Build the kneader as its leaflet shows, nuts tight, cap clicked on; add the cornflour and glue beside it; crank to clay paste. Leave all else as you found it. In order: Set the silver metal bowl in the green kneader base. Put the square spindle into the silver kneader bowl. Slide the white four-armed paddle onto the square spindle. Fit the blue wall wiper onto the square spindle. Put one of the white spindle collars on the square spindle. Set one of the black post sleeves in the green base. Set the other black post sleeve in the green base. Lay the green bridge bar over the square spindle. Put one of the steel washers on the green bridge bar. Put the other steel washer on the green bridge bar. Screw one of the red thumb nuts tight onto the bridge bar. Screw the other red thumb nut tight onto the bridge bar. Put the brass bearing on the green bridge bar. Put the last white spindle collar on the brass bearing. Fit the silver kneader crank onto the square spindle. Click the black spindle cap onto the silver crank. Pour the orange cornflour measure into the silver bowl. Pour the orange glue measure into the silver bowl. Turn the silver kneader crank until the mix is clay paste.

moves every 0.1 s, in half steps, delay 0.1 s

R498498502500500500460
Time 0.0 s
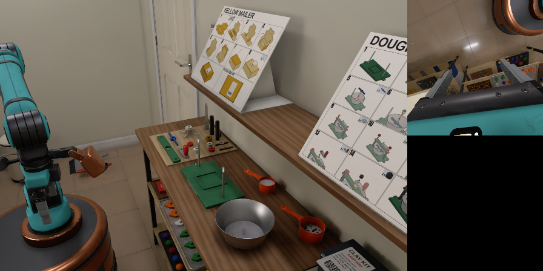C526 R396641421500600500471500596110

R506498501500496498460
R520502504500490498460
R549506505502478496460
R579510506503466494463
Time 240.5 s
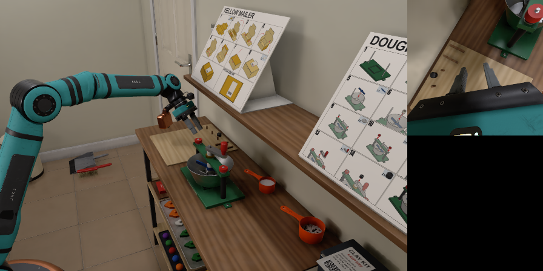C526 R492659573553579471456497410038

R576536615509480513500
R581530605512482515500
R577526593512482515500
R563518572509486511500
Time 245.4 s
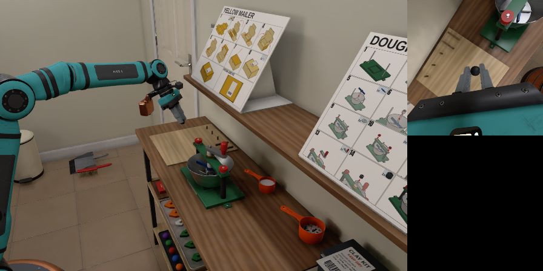C526 R475642562546587484466501406021

R518480436
R527474411
R539474388
R548478375
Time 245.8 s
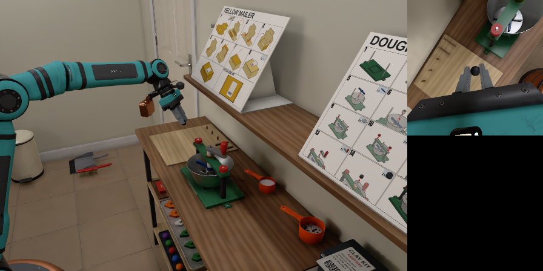C526 R479640551546588484466500406021

R558484370
R566488369
R570492371
R572494372
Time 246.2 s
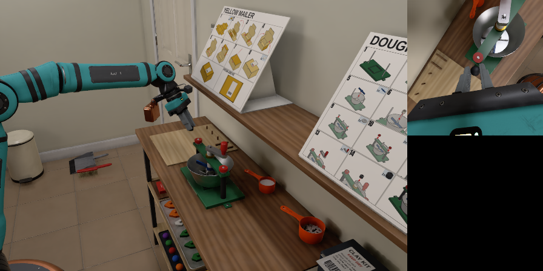C526 R489638531545588484466501406021

R569496379
R565496387
R551496409
R538496432
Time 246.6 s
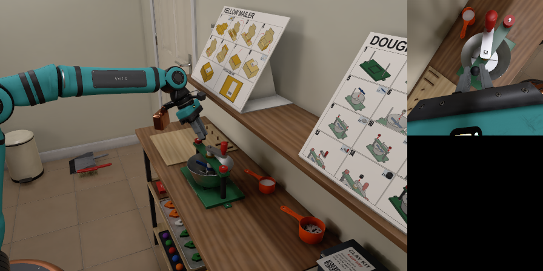C526 R501637511545588484466501406021

R520496460
hold
hold
hold
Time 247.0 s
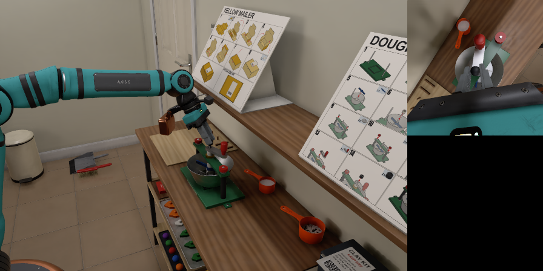C526 R505637505546587484465500406021

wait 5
R498498500
hold
hold
R500500498
R500504498500502500500
R500508498
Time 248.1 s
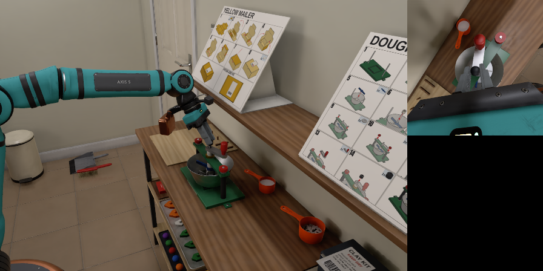C526 R505637505546587483465500406021

R498510498
R498510498
R498510498
R498512500
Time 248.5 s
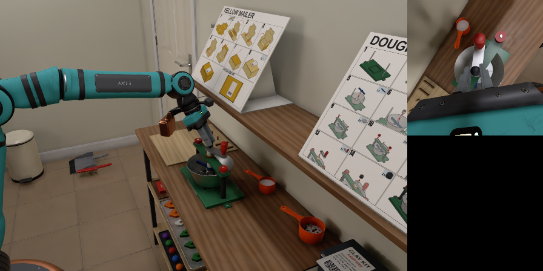C526 R505639505545587483464500407021

R498512500
R498510500
R500514498
R500514498500500502500
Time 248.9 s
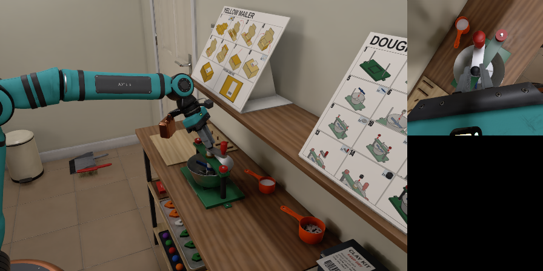C526 R504641505546587483465500406021

R500514498
R500498498500500502500
hold
hold
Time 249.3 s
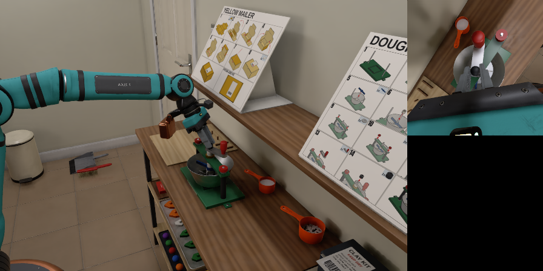C526 R505641505546587483465500406021

hold
hold
hold
R498498498500500500517
hold
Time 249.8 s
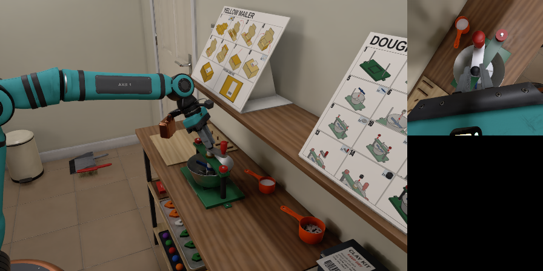C526 R505641505545587483465500406022

hold
hold
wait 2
R492484501
R484468504
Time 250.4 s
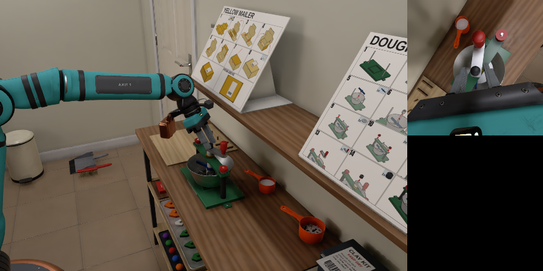C526 R504641505545587483465500406038

R476450502
R473442495500502500504
R483454468500504496500
R494470438501508492500
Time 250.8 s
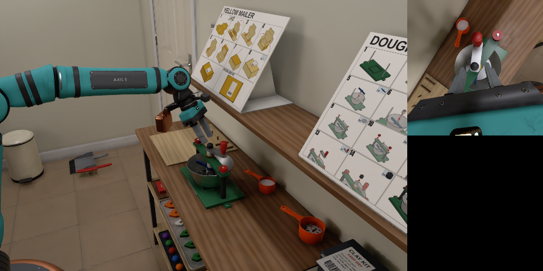C526 R501633504546587483464500407042

R509490403501512488500
R518500380501514486500
R527506365500516484500
R535510362500516482500
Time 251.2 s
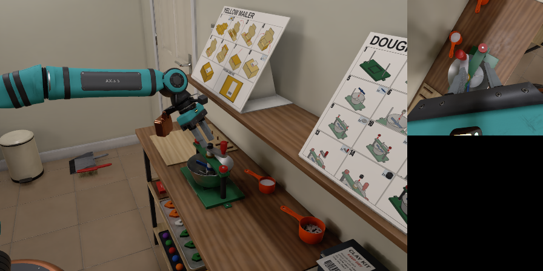C526 R504632487550584480458504410042

R545516365500514482500
R555520368498512480500
R566528375496510480500
R575532382494510478500
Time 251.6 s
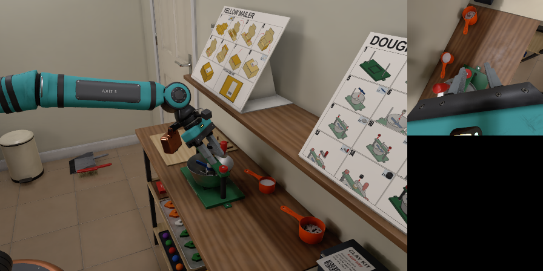C526 R513636465557578476452508413042

R581536388494510478500
R586538391494508478500
R588538393494508478500
R590540395494508480500
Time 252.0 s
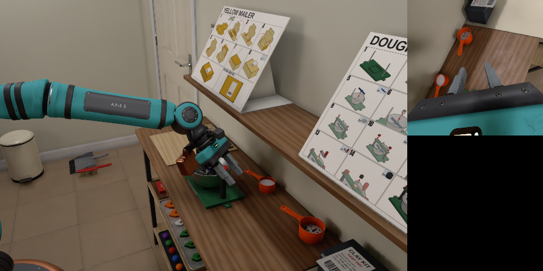C526 R527642447565570470449512415042

R595542402494508482500
R600548416495510486500
R607556443495514492500
R612562473496518502500
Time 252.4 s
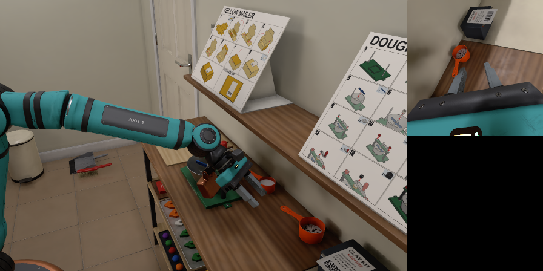C526 R543650433568564465445514418042

R610564511497520512500
R603564542498522520500
R588558562498522524500
R575552565498522522500
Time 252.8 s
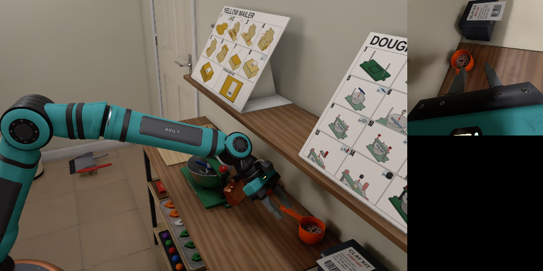C526 R561661437557570457434507425042

R558540555500518518500
R540526540499512512500
R522512522499506508500
hold
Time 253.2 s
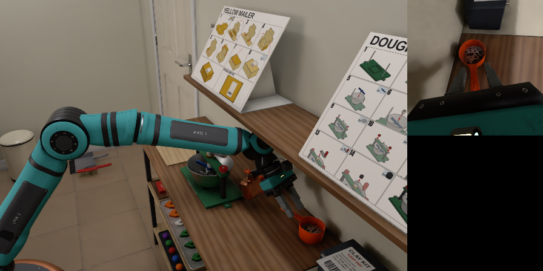C526 R569667445547574452428500431042

hold
hold
hold
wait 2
R496508500506504503500
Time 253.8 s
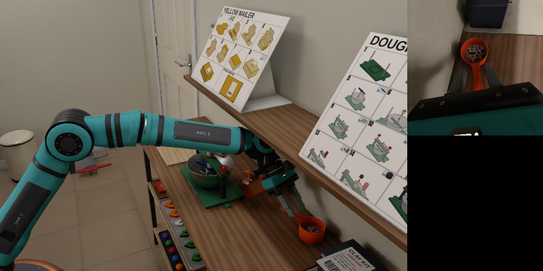C526 R569667445546574451428499431042

R496520500511508507500
R496530500515510511500
R498532500515510513500
R498522500511508509500
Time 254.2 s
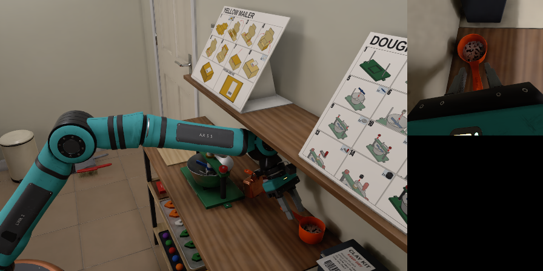C526 R569671445540580455425500434042

hold
hold
hold
R498498500500500500460
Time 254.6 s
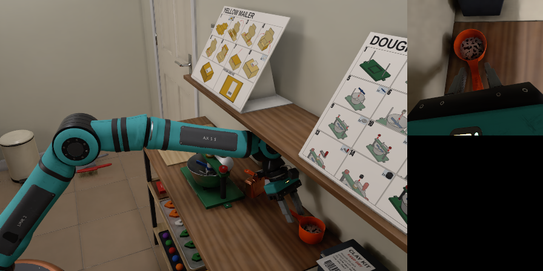C526 R569673445537582456423500436042

R498498500500500500460
R498498500500500500470
hold
hold
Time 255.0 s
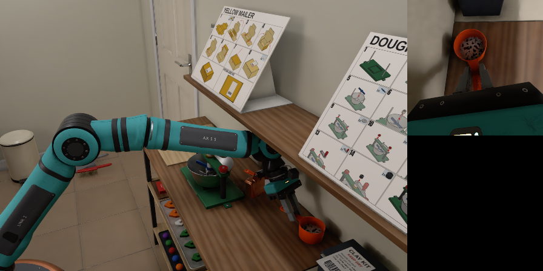C526 R569673445537582456423500436020

hold
hold
R496490500
R490484497
R477478492
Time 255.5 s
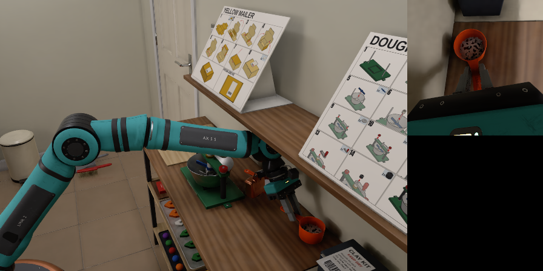C526 R569673445537582456423500436020

R465480487
R460484486
R465490487
R477492490
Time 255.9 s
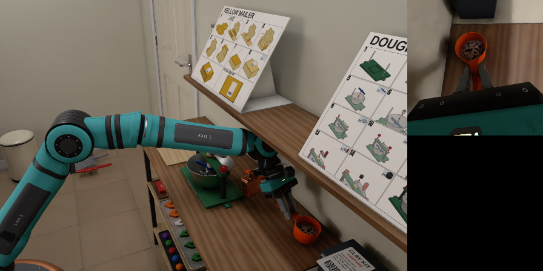C526 R564670443537582456423500436020

hold
hold
hold
hold
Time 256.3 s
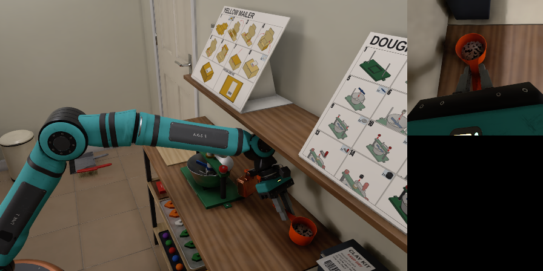C526 R562670442537582456423500436020

hold
R494496499498498500500
R487494495498498498500
R479490492493496495500
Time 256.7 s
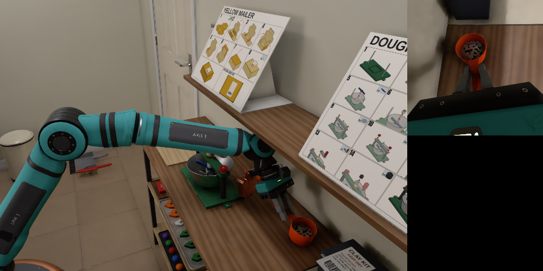C526 R562670442537582456424500435020

R473488491493496493500
R471486489491496491500
R469486489489496491500
R471486489489496491500
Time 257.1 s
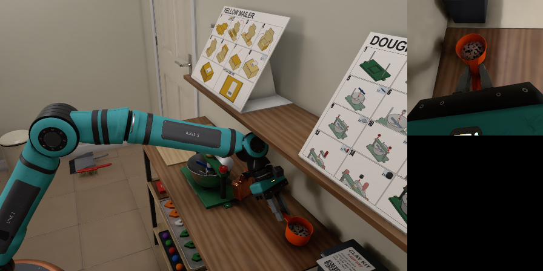C526 R558669440542578453425500434020

R471486489489496491500
R475490490491496493500
R479490492493498495500
R485492495496498496500
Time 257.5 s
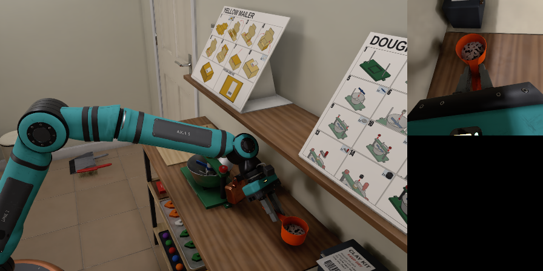C526 R554667438546573450427500432020

hold
hold
hold
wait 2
R491492493500498498500
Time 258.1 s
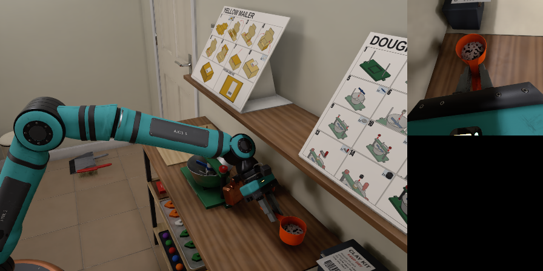C526 R553667438547572449427500432020

R482488482498496498500
R465480467498494496500
R448472457498490496500
R427464457495490494500
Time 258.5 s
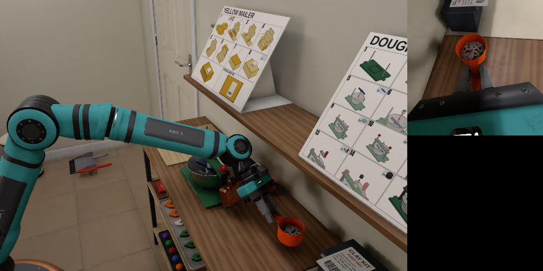C526 R549665434550571450429500430020

R412456466495488494500
R401454492495490494500
R397454514498492496500
R399456540
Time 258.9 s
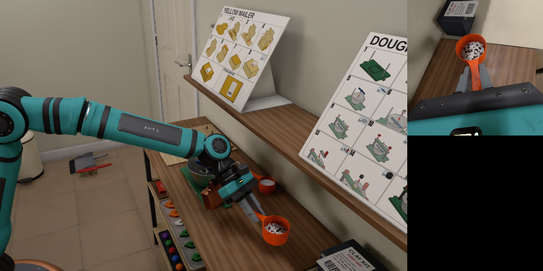C526 R534658430555568452434501425020

R405460560
R411464571
R415466579
R415466579
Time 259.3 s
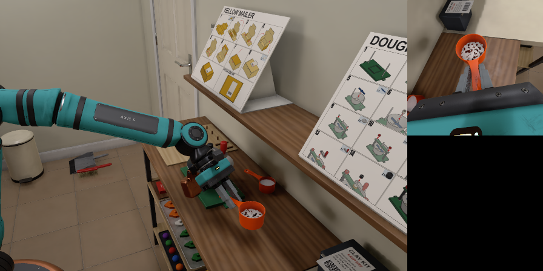C526 R519652440556568452434501425020

R415466581
R417466578
R417468578
R417468578
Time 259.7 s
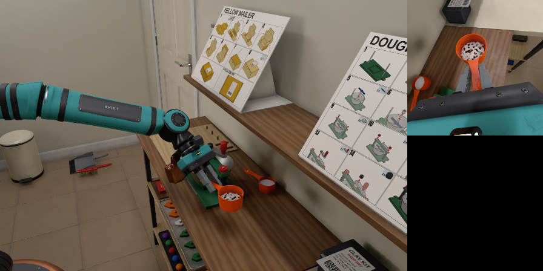C526 R505647453556568452434501425020

R415468581
R415466581
R418468582
R422466584
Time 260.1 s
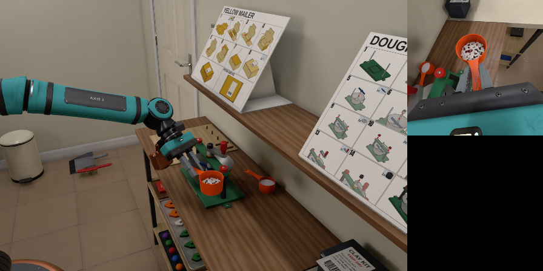C526 R491642466556568452434501425020

R428470589
R435470595
R443472600
R452474605
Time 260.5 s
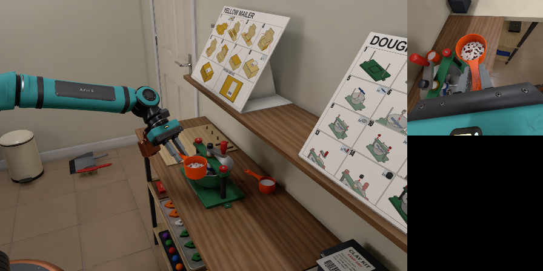C526 R479637481556568452434501425020

R463476610500498500500
R471478613
R481480616500496500500
R487482616500496500500
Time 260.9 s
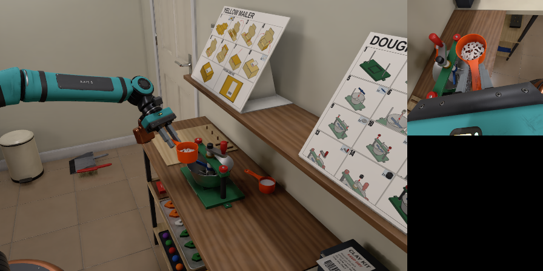C526 R474634500556568453435501424020

R497484617500496500500
R511488613500496500500
R529492610500496500500
R554498595500496500500
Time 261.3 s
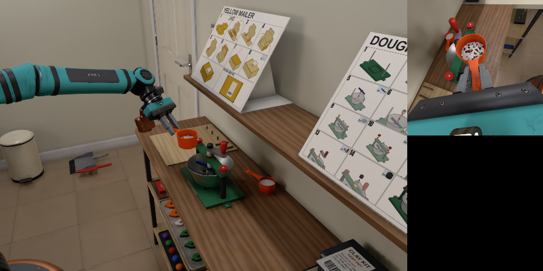C526 R474632519557568454437500423020

R576502579500496498500
R588506554500496498500
R588508534500496498500
R572506515
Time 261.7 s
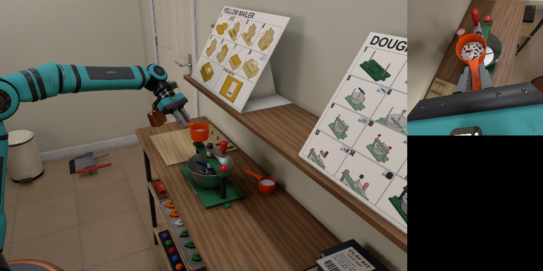C526 R487633531558568455438500422020

R553504505
R528502501
hold
hold
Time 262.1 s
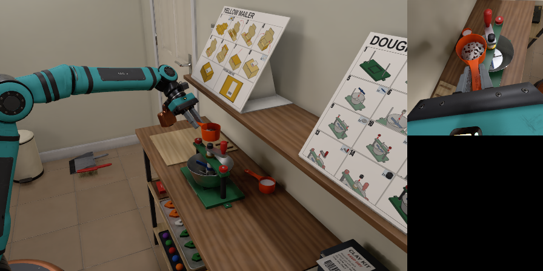C526 R494634532558568455439500421020

hold
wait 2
R500496496
hold
hold
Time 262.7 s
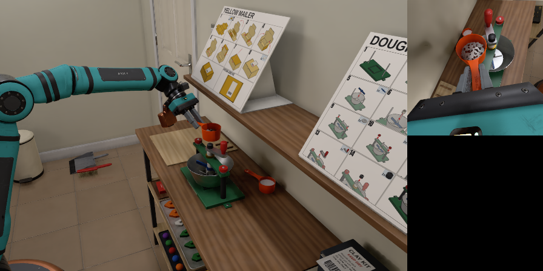C526 R494634532558568455439501421020

R503498494503502494500
R509500493509504485500
R515506492516508476500
R520508494523510470500
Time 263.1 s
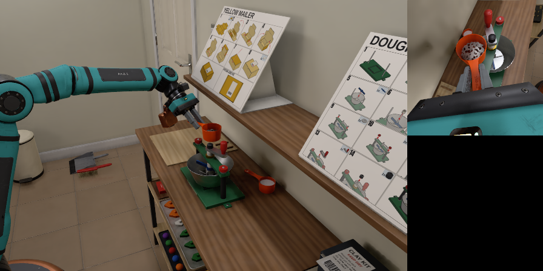C526 R495635531560567456438505422020

R522510496527512467500
R524510496531514465500
R524510496535514466500
R522510496537514468500
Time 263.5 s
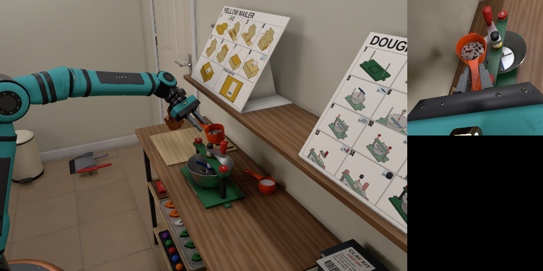C526 R499637531569561461435529430020

R522506496539514470500
R520506496539516470500
R520504496541518472500
R520504494542518474500
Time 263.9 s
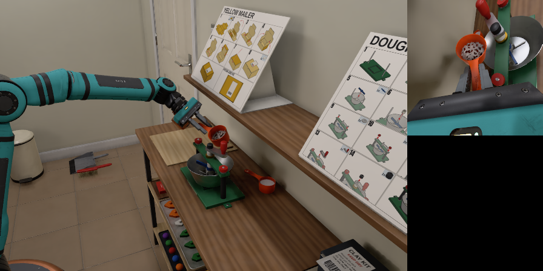C526 R503639531576557468436554445020

R520504494542516476500
R520504494542516476500
R518506494540514478500
R514504495538512480500
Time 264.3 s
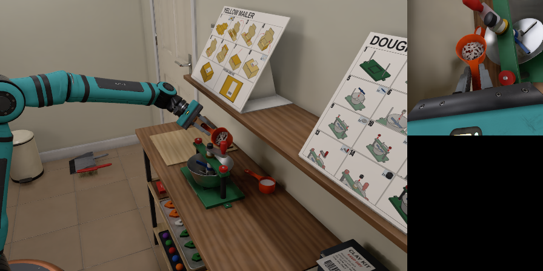C526 R507640530580553473440573467020

R511502493535510485500
R507500493529506487500
R506500495519504492500
R502500496
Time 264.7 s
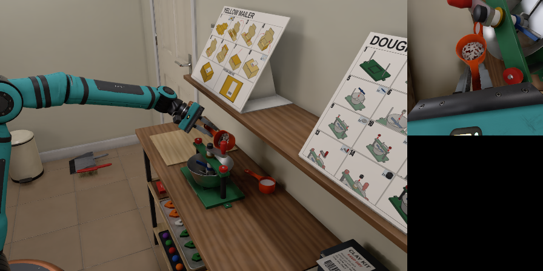C526 R509641529583551479446583486020

hold
hold
hold
hold
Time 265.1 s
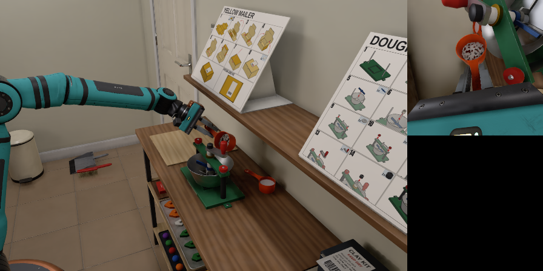C526 R509641529584551480446584488020

hold
R500496496508504495500
R502498496515506490500
R503498494523508488500
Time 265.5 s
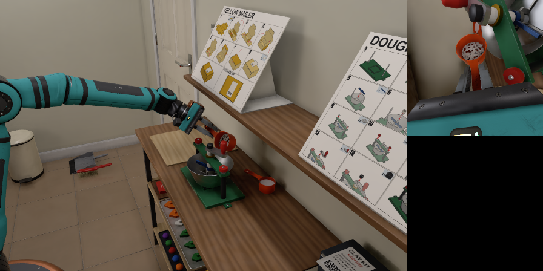C526 R509641529584550480447584490020

R503498492527506485500
R501498490527504485500
R499498490525502486500
R499498492523502486500
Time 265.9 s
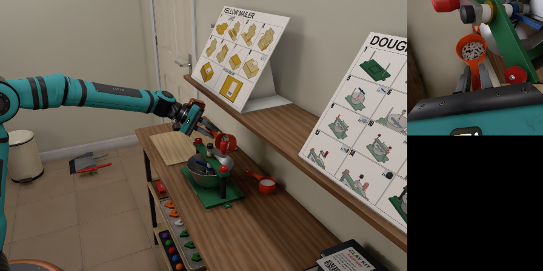C526 R510641528587547484454588505020

R497498492521502488500
R497498492519502488500
R497496492517502488500
R497498492515502488500
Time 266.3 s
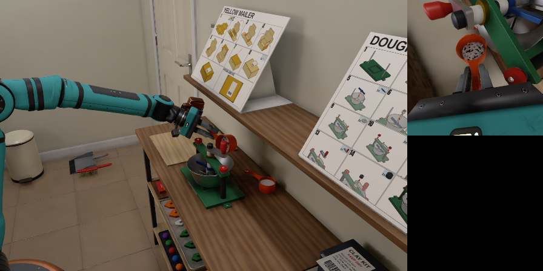C526 R510641527590542489460590516020

R497498492515504488500
R497496492515502488500
R495496492515502488500
R495496492513502491500
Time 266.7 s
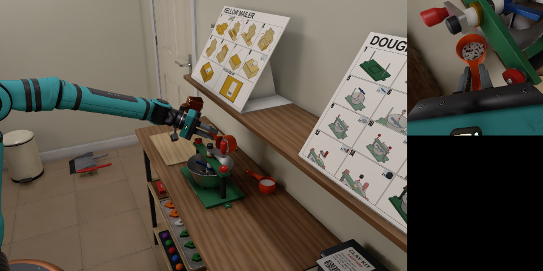C526 R509642527592538491466591525020

R495498492513502491500
R497498492513504491500
R497498490513502489500
R497498492513502489500
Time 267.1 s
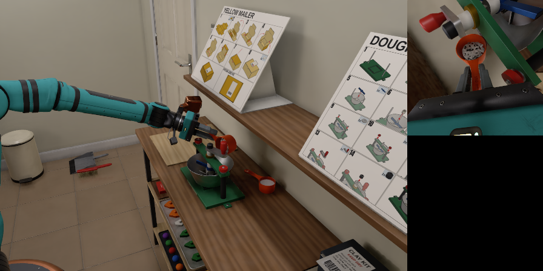C526 R509642526594533492471590532020

R495496492513502489500
R495496492515502488500
R495498492515502488500
R497498490515502490500
